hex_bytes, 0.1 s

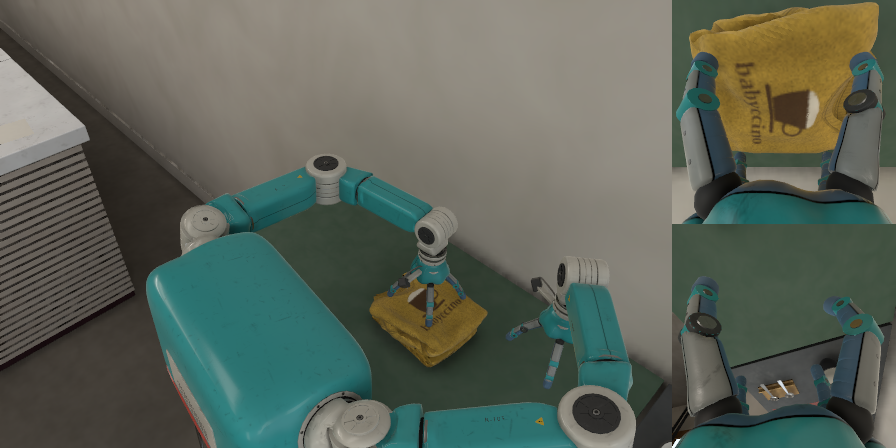R 419 927 657, 1 100 1, 92 0 -38, 126, tips 0 -83 118, 60 0 123, 0 59 123, -82 0 118. L 203 1001 865, 0 100 -1, -100 0 6, 126, tips 0 83 118, 83 0 118, 0 -83 118, -83 0 118. Base. Camera 1929, -1 67 74, 100 1 0

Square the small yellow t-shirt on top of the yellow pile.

800800800800800800000800800800800800800800800800800800800800800800800800800000800800800800800800800800800800800800800800800
